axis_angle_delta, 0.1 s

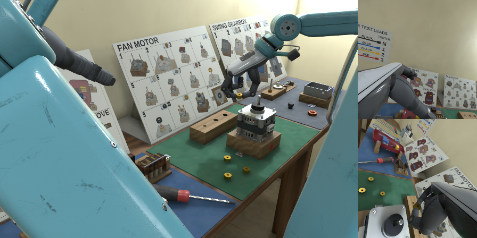R 480 -209 134, 1 0 -100, 68 73 0, 4, tips 19 33 106, 18 59 108, 7 45 63. L 357 351 373, 32 -80 -50, -95 -30 -13, 96, tips 15 12 123, 21 -106 124, 4 -106 125. Base. Camera 6 528 484, 62 -65 -43, -72 -69 2

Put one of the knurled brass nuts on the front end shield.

right position: -1.3 -3.8 0.2; rotation: 0.02 0.07 1.00 3.6; gripper: 0.0; thumb: -0.1 0.4 -0.2; index: 0.1 -0.7 -0.4; middle: 0.0 0.0 0.0
left position: 0.0 0.0 0.0
base: 0.0 0.0 0.0
